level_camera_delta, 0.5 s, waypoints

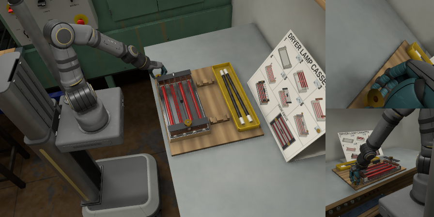R -154 971 980, 0 100 0, 96 0 28, 23, tips 13 21 104, 20 56 105, 5 56 105. Base. Camera 1009, -11 78 62, 99 13 0

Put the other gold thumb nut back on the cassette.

R501443499500425499485t501513497i499492498m500496499 B500500500
